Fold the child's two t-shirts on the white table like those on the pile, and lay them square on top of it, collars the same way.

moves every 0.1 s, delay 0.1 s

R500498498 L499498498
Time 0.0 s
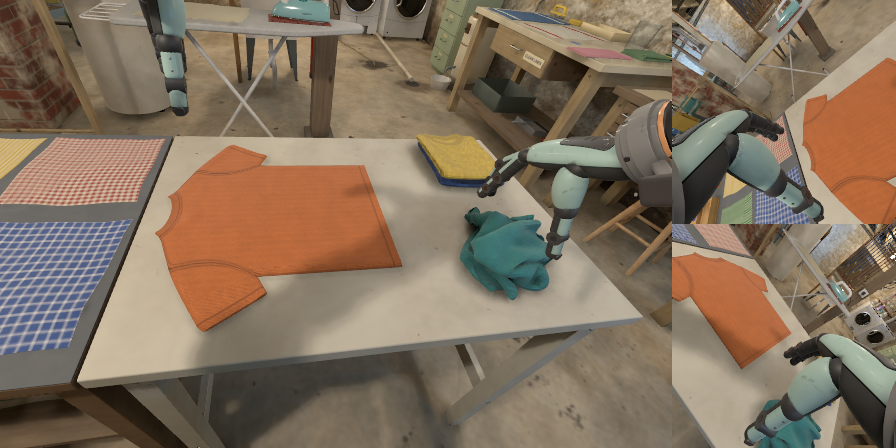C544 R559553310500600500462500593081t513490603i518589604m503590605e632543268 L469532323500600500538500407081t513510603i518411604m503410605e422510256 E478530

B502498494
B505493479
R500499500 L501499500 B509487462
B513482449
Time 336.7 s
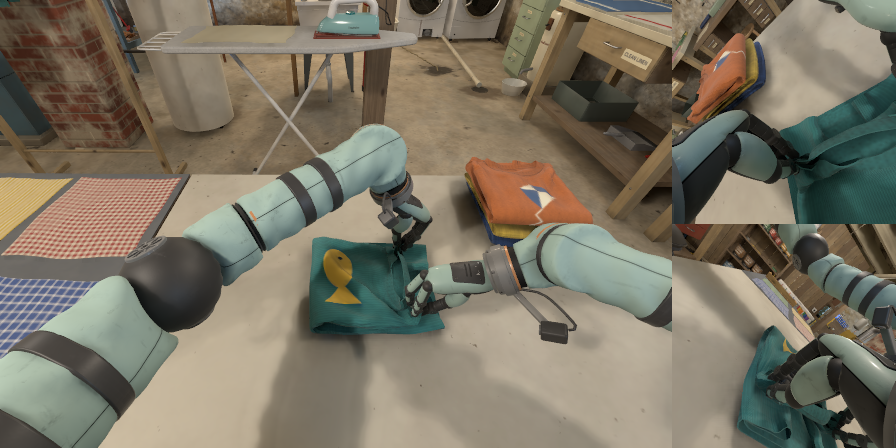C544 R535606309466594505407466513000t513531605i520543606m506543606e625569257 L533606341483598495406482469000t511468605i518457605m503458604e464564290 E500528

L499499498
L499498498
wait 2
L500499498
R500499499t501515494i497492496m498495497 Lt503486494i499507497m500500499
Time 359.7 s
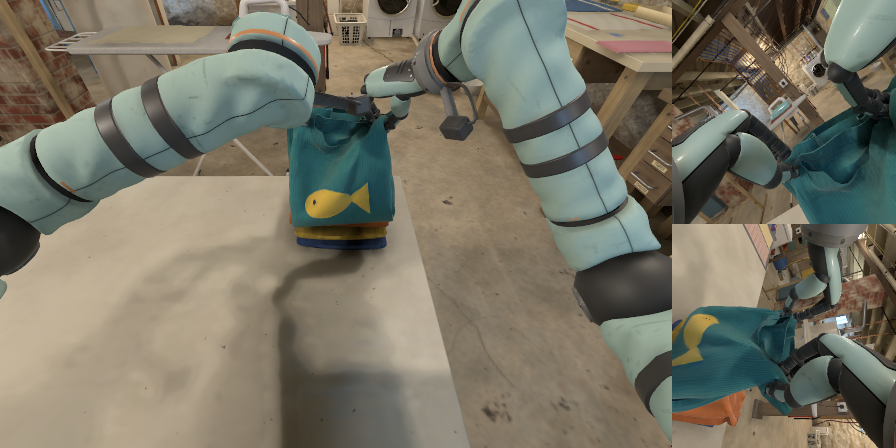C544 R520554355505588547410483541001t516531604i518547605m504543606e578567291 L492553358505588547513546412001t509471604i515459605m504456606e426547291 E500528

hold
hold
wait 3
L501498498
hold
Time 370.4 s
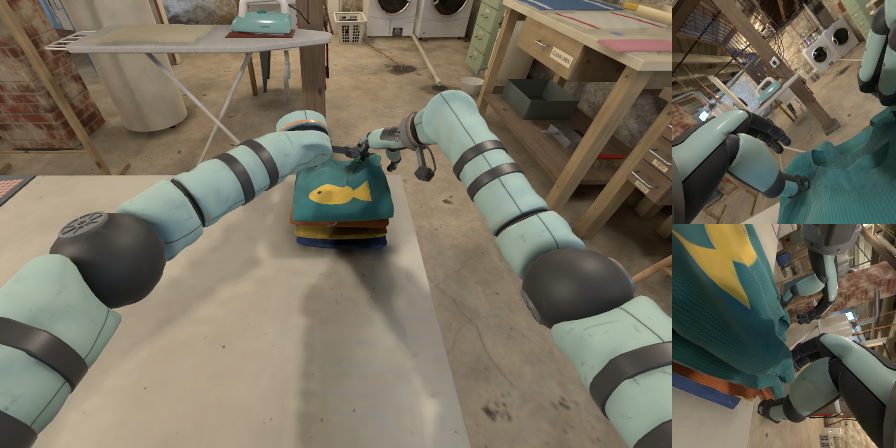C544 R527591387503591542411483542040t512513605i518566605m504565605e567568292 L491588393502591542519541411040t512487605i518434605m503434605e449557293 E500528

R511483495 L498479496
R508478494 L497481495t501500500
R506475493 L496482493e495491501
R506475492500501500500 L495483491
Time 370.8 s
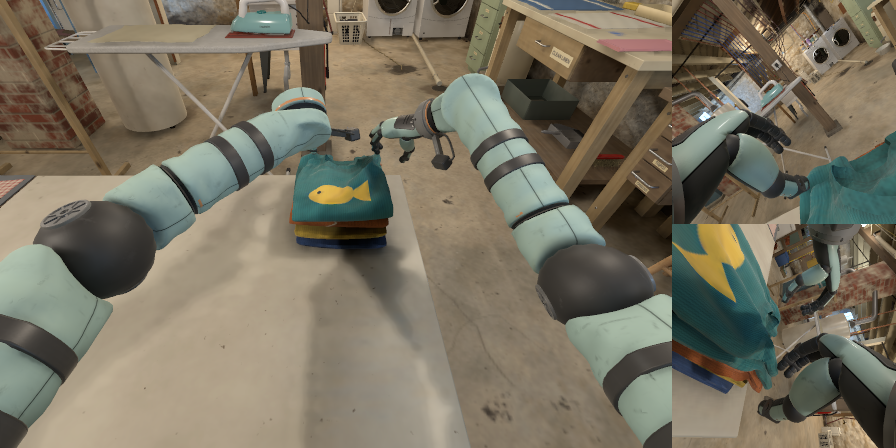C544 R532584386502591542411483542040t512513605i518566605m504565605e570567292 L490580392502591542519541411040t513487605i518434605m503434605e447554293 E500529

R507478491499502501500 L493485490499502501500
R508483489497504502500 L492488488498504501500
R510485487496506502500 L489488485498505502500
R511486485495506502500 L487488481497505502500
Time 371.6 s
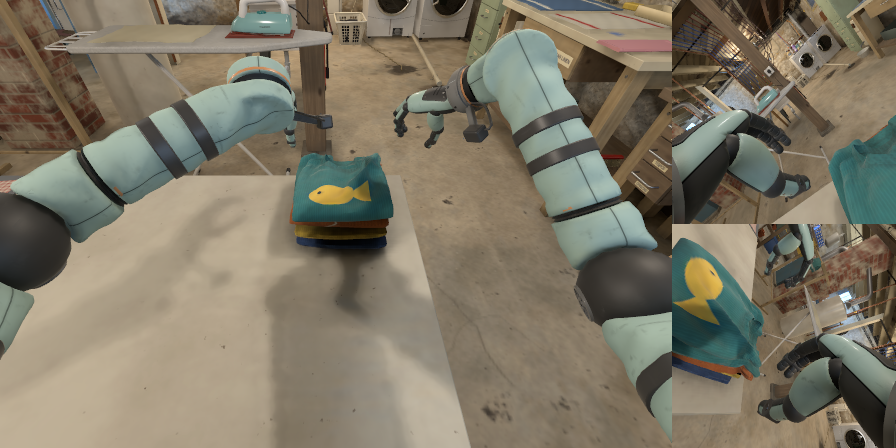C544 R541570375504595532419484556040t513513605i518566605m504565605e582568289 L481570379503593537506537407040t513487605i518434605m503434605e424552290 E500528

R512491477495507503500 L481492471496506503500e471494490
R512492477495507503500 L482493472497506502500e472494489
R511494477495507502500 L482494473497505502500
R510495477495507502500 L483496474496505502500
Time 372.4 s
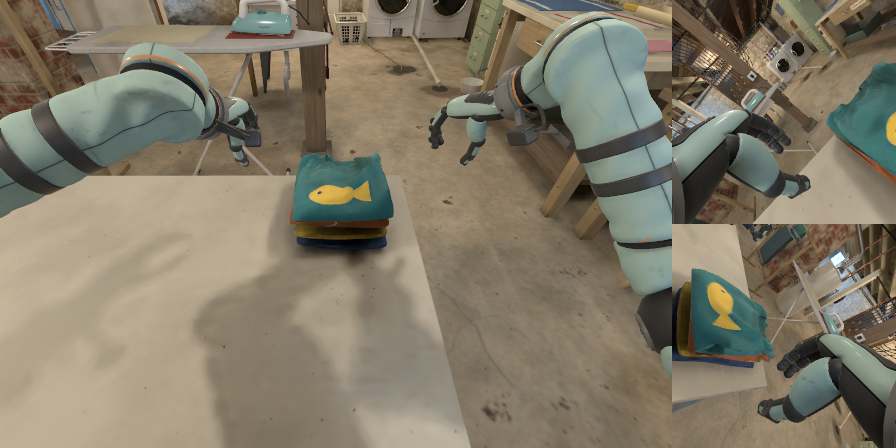C544 R550566355501598519435486574040t513513605i518566605m504565605e597572282 L466566356502596528492528404040t513487605i518434605m503434605e401547279 E500528

R508497477496506502500 L486497477496502501500
R507498478496506502500 L486498477496502500500
R507497478497506502500e511502492 L487498478496501500500
R507497479497506502500 L487497479496501500500
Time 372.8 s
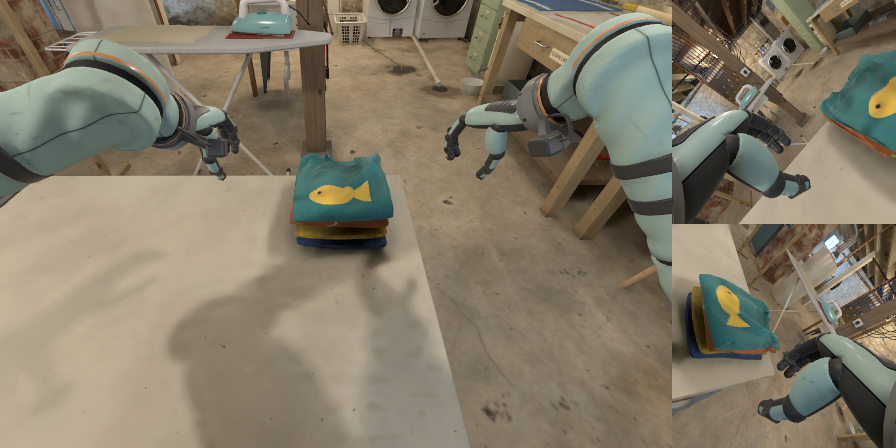C544 R554566346500599515442488581040t513513605i518566605m504565605e604573278 L460566346503597523488523403040t513487605i518434605m503434605e394545273 E500528

R506498480497506502500 L488497480497502501500
R506498479497506502500 L489498480497502501500
R506498479497505502500 L489498481496501500500
R505498481497505502500 L489498482497501500500
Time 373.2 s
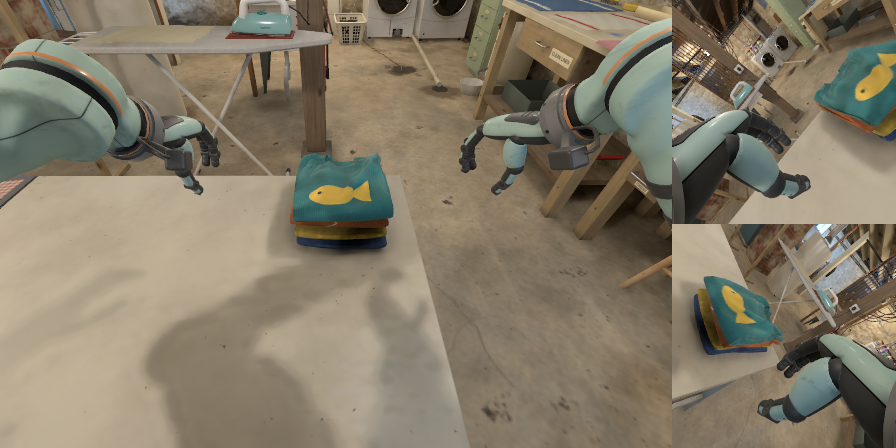C544 R557566337498599511450490586040t513513605i518566605m504565605e611572273 L455566337502598518486518403040t513487605i518434605m503434605e388542266 E500528

R504498482498505502500 L490498482497501500500
R504499484498504501500 L492498485497501500500
R503499491 L496499492
R501498497 L499499497
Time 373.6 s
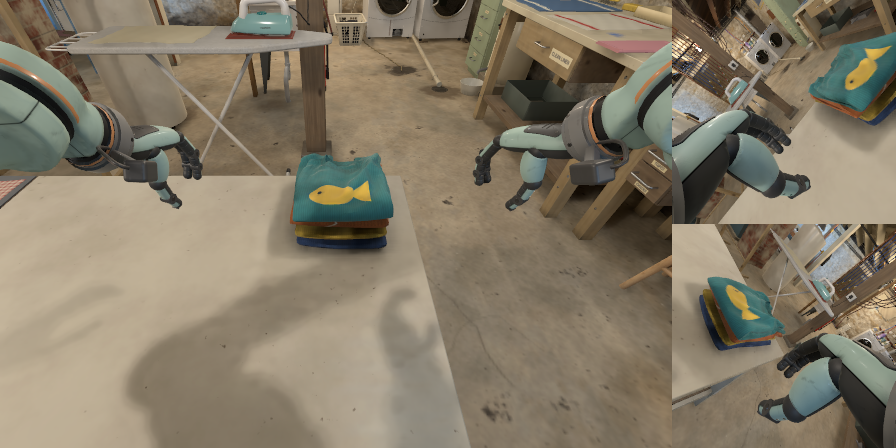C544 R558566330497600508457491590040t513513605i518566605m504565605e616570270 L451566331503599514485514402040t513487605i518434605m503434605e384541262 E500528

hold
hold
hold
hold
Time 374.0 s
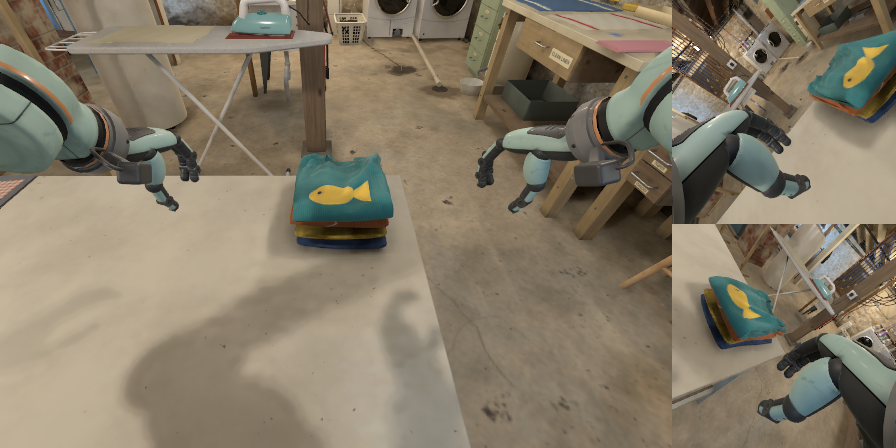C544 R559566330497600508456492590040t513513605i518566605m504565605e616570270 L451566330503599514485514402040t513487605i518434605m503434605e384540261 E500528

R500498500 L500498499
L501498500
hold
hold
R500498499
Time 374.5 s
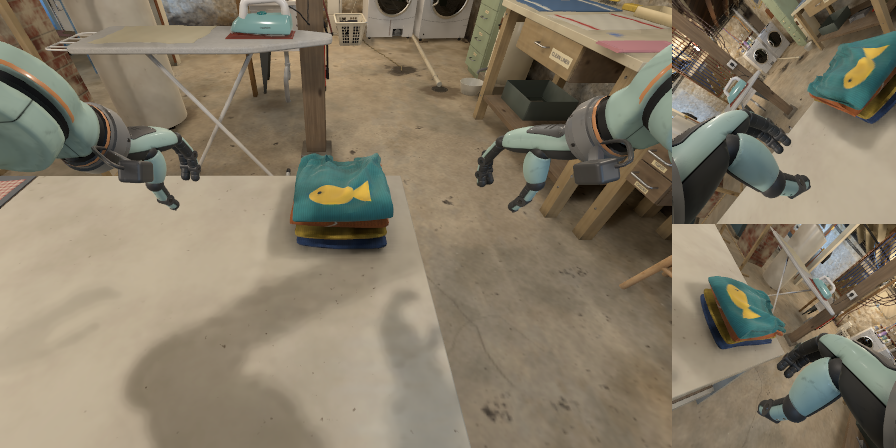C544 R559565330497600508456492590040t513513605i518566605m504565605e615570270 L451566331503599514485514402040t513487605i518434605m503434605e385540262 E500528

Ri500501500m500501500 Lt500502500i500499501m500499501
R500498497t500494500i500506500m500507500 L499498497t500507500i500494501m500493501
R500498494500501500500t500488500i500512500m500512500e499502500 L498498494499500501500t500513500i500488500m500488500
R501498492499502500500t500484500i500516500m500516500 L497498492t500516500i500484500m500484500
R502498492499503500500t500483499i500514500m500517500 L497498491498500500500t500517499i500484499m500483500
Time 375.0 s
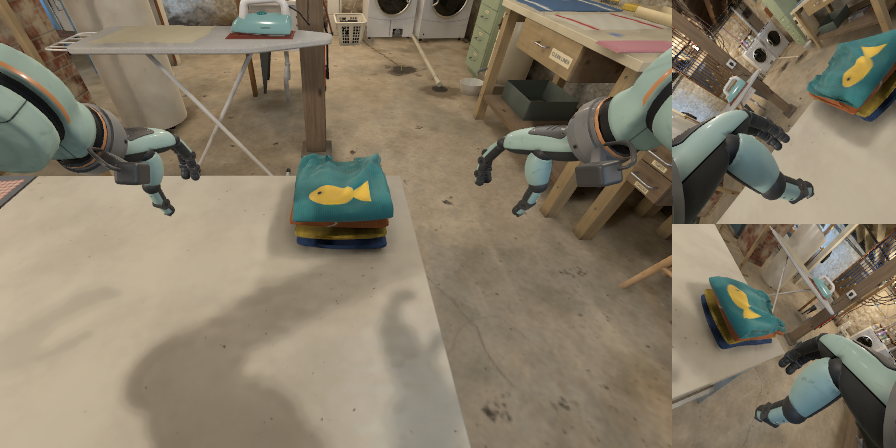C544 R559565328497600507458492590062t512502605i518577606m503577606e616569269 L450566329502599513485513402064t513499605i518422606m503422606e384540260 E500528

R501498492499503500500t500487498i500509499m500513499 L497498490498500500500t500512498i500489498
R501498491498502500500i500506498 L497498490498500500500m500494499
R501498490498502499500i500504499m500503500 L497498490498500500500
R501498490499503499500 L497497490498500501500
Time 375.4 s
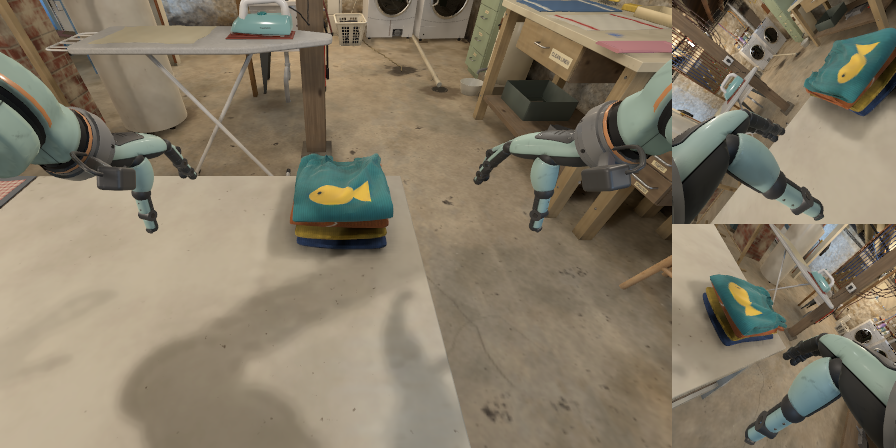C544 R559565325498600505461494592081t512490603i518588604m503590605e618567268 L449565325502600510485510402081t513510603i518413605m503411605e382538258 E500528

R502498490499503500500 L497497489497500501500
R502498489499503500500 L496498489
R502497490498503499500 L497498489498500500500
R501497490498503499500 L497498489497500500500
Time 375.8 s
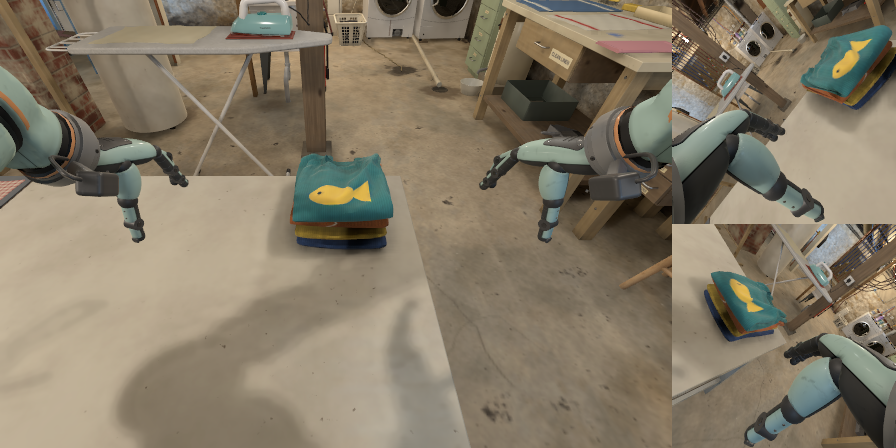C544 R560565321499600503466497594081t512489603i518589604m503590605e621563266 L448565320501600506485506401081t513511603i518413605m503411605e381536255 E500528

R501498490499503500500e502497498 L496497490497500501500
R502498490499503500500e502498498 L497497490
R502498491499502499500 L497498490498500500500
R501497492499502499500 L497498491498500500500
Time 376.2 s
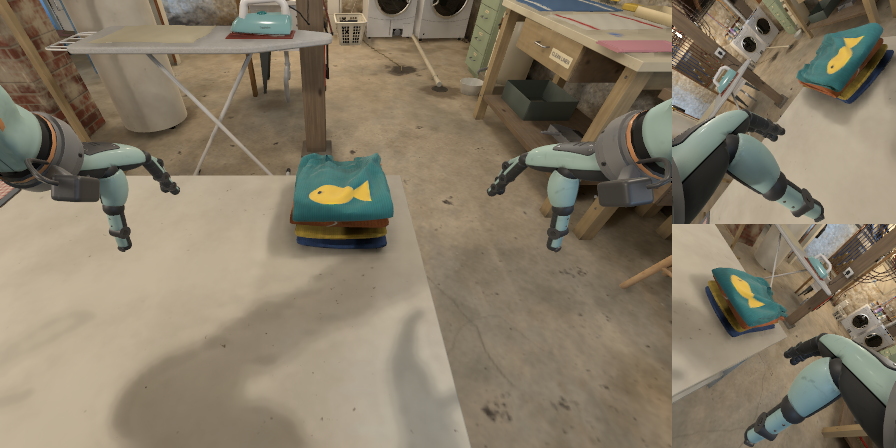C544 R561564317500600502470498595081t512489603i518589604m503590605e623561264 L446564316501600503485503401081t513511603i518413605m503411605e380535252 E500529

R501497492499502500500 L497498492498500500500
R501498492499502500500 L497498492498500500500
R501499494 L499498494
L500498497
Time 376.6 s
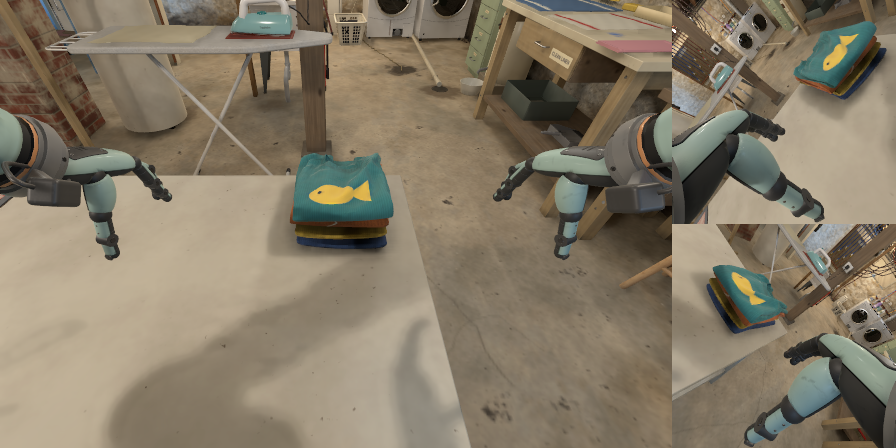C544 R561564314500600501472499596081t512489603i518589604m503590605e625559262 L445564313500600500485500401081t513511603i518413605m503411605e379534250 E500528

R500499499499500500500
hold
R500498499
hold
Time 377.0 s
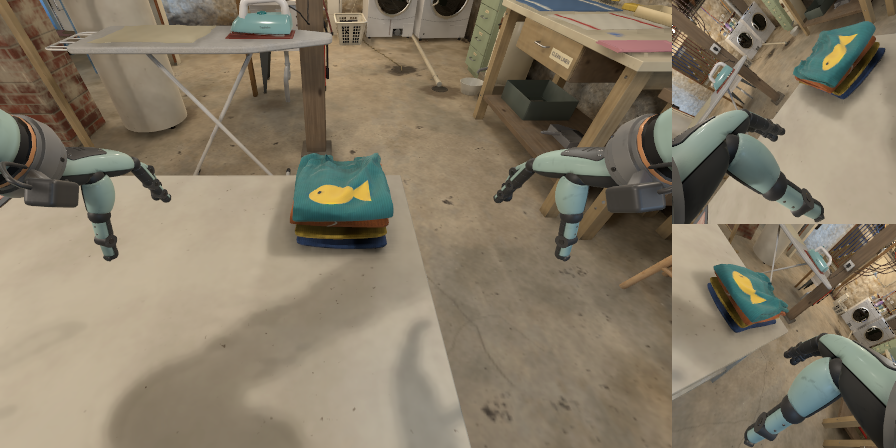C544 R561564314500600500472500596081t512489603i518589604m503590605e624558262 L445564313500600500485500401081t513511603i518413605m503411605e379534250 E500528

hold
hold
hold
hold
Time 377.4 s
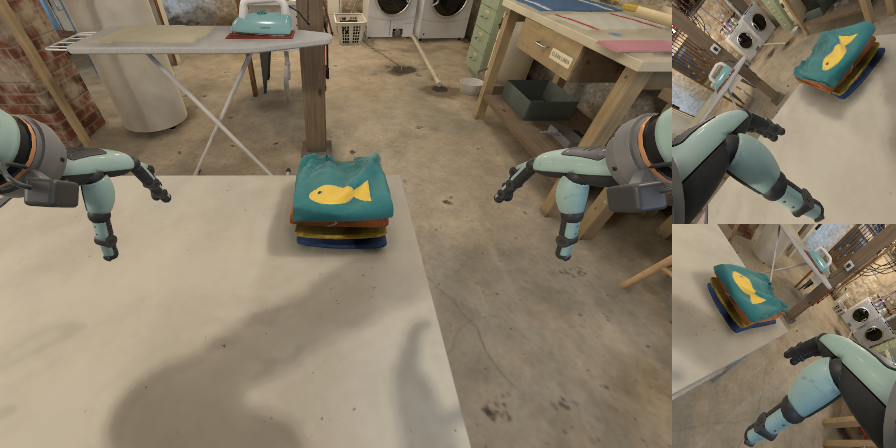C544 R561564314500600500472500596081t512489603i518589604m503590605e624558263 L445564313500600500485500401081t513511603i518413605m503411605e379534250 E500528

hold
hold
hold
hold
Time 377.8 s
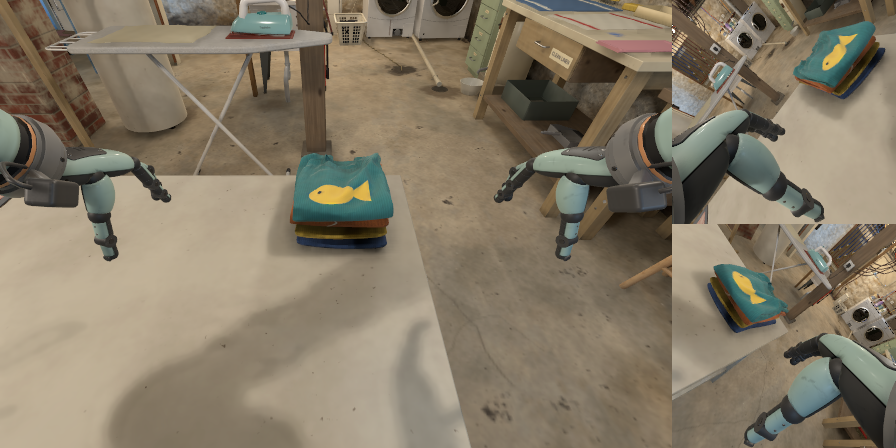C544 R561564314500600500472500596081t512489603i518589604m503590605e624558262 L445564313500600500485500401081t513511603i518413605m503411605e379534250 E500528

done
